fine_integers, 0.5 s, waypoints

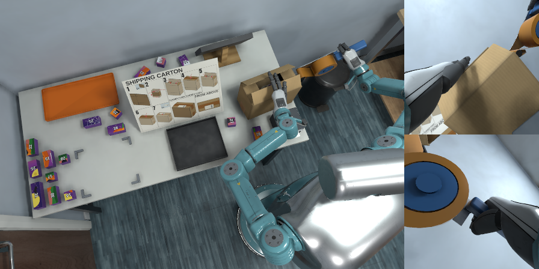R 504 -597 986, 86 -35 -37, 48 32 82, 0, tips 15 63 103, 21 39 73, 5 36 68. L 489 -188 980, 43 -21 -88, -79 38 -48, 30, tips 55 -104 74, 26 -144 97, 4 -153 102. Base. Camera 218 387 2226, 24 -17 -96, -59 -81 -1
50423,-59652,98633,13108,14735,4529,0,1465,6269,10321,2113,3877,7316,529,3613,6831,48869,-18847,97968,-15003,23788,-6104,2966,5525,-10381,7444,2646,-14375,9656,383,-15318,10208,0,0,0

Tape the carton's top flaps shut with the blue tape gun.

50495,-58868,98476,13162,15125,4581,0,1974,8442,8252,1945,3453,7220,531,3443,6681,48869,-18814,94005,-14992,23792,-6115,3024,5526,-10378,7446,2654,-14377,9653,388,-15331,10193,-6,-12,1
